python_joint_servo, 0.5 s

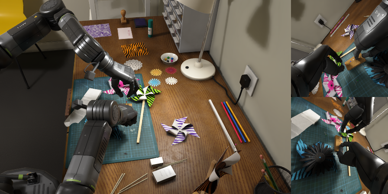R joints 107 38 -79 106 -100 61 -165, 562 -39 772, 2 3 -100, 58 82 4, 0, tips 33 78 94, 29 110 121, 5 40 64, -10 37 59, -22 38 55. L joints 129 33 -96 107 70 -73 63, 598 73 824, 5 6 -100, -97 25 -3, 15, tips 15 -30 124, 16 -56 125, 4 -64 125, -10 -40 66, -21 -40 60. Torso joints 79. Camera 520 -628 1454, 16 72 -68, 98 -22 0
right.servo_j([1.872, 0.664, -1.387, 1.859, -1.738, 1.059, -2.875])
right.gripper.move(0.000)
right.move_thumb(0.033, 0.078, 0.094)
right.move_index(0.029, 0.110, 0.121)
right.move_middle(0.005, 0.040, 0.064)
right.move_ring(-0.010, 0.037, 0.059)
right.move_little(-0.022, 0.038, 0.055)
left.servo_j([2.245, 0.578, -1.680, 1.861, 1.214, -1.271, 1.092])
left.gripper.move(0.015)
left.move_thumb(0.015, -0.030, 0.124)
left.move_index(0.016, -0.056, 0.125)
left.move_middle(0.004, -0.064, 0.125)
left.move_ring(-0.010, -0.040, 0.066)
left.move_little(-0.021, -0.040, 0.060)
torso.move(0.079)

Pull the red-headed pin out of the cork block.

right.servo_j([1.875, 0.652, -1.402, 1.850, -1.737, 1.086, -2.876])
right.move_index(0.027, 0.097, 0.125)
right.move_middle(0.006, 0.041, 0.064)
right.move_ring(-0.010, 0.038, 0.059)
right.move_little(-0.022, 0.038, 0.054)
left.servo_j([2.183, 0.569, -1.706, 1.875, 1.130, -1.248, 1.146])
left.move_thumb(0.015, -0.031, 0.124)
left.move_middle(0.004, -0.065, 0.125)
